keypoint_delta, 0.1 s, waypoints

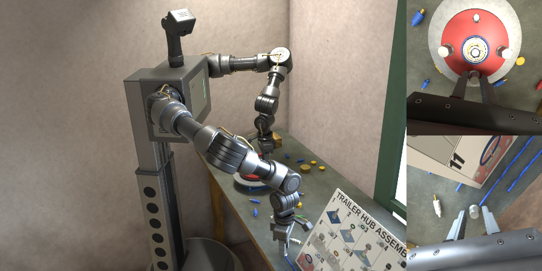R 200 943 1028, 0 100 0, -43 0 -90, 34. L 209 875 1516, 0 100 0, -9 0 100, 27. Base. Camera 971, -4 43 90, 100 9 0

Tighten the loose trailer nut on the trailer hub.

R499503501500500499500500499 L500500501477500490524499507
